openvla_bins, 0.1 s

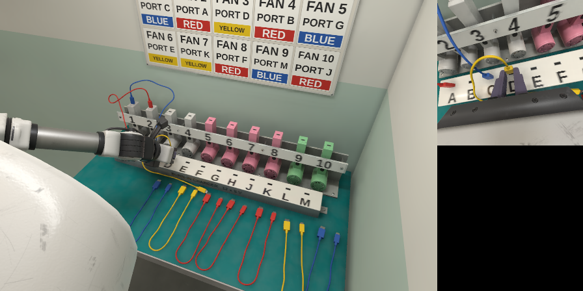R -156 26 928, 27 11 96, 93 23 -29, 16. Base. Camera 691, -1 -76 -65

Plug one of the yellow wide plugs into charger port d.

127 129 129 128 128 128 0 128 128 128
